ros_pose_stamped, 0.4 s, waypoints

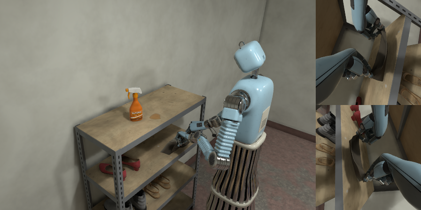R 420 -41 936, 34 -37 -87, 77 64 3, 0, tips 17 78 127, 18 93 127, 7 67 80, -10 65 57, -22 63 51. L 414 127 935, 31 37 -88, -86 51 -9, 0, tips 16 -76 127, 19 -91 127, 7 -72 70, -10 -65 57, -22 -63 50. Camera -454 1358 2027, 58 -67 -46, -75 -66 1
right_pose: {position: {x: 0.4198, y: -0.0410, z: 0.9356}, orientation: {x: 0.412, y: 0.873, z: -0.098, w: 0.240}}
right_gripper: {position: 0.0000}
right_thumb: {thumb_x: 0.0173, thumb_y: 0.0784, thumb_z: 0.1267}
right_index: {index_x: 0.0182, index_y: 0.0935, index_z: 0.1269}
right_middle: {middle_x: 0.0067, middle_y: 0.0671, middle_z: 0.0803}
right_ring: {ring_x: -0.0098, ring_y: 0.0649, ring_z: 0.0571}
right_little: {little_x: -0.0219, little_y: 0.0627, little_z: 0.0505}
left_pose: {position: {x: 0.4137, y: 0.1270, z: 0.9354}, orientation: {x: -0.488, y: 0.837, z: 0.084, w: 0.234}}
left_gripper: {position: 0.0000}
left_thumb: {thumb_x: 0.0156, thumb_y: -0.0758, thumb_z: 0.1270}
left_index: {index_x: 0.0193, index_y: -0.0911, index_z: 0.1265}
left_middle: {middle_x: 0.0071, middle_y: -0.0724, middle_z: 0.0697}
left_ring: {ring_x: -0.0096, ring_y: -0.0652, ring_z: 0.0572}
left_little: {little_x: -0.0218, little_y: -0.0627, little_z: 0.0503}

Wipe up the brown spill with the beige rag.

right_pose: {position: {x: 0.3611, y: -0.0097, z: 0.9973}, orientation: {x: 0.327, y: 0.898, z: -0.076, w: 0.284}}
right_thumb: {thumb_x: 0.0174, thumb_y: 0.0978, thumb_z: 0.1186}
right_index: {index_x: 0.0217, index_y: 0.0746, index_z: 0.1200}
right_middle: {middle_x: 0.0075, middle_y: 0.0653, middle_z: 0.0772}
right_ring: {ring_x: -0.0100, ring_y: 0.0652, ring_z: 0.0570}
right_little: {little_x: -0.0216, little_y: 0.0627, little_z: 0.0507}
left_pose: {position: {x: 0.3591, y: 0.1611, z: 0.9976}, orientation: {x: -0.453, y: 0.844, z: 0.062, w: 0.280}}
left_thumb: {thumb_x: 0.0172, thumb_y: -0.0939, thumb_z: 0.1199}
left_index: {index_x: 0.0216, index_y: -0.0751, index_z: 0.1204}
left_middle: {middle_x: 0.0073, middle_y: -0.0705, middle_z: 0.0682}
left_ring: {ring_x: -0.0098, ring_y: -0.0654, ring_z: 0.0574}
left_little: {little_x: -0.0211, little_y: -0.0626, little_z: 0.0501}
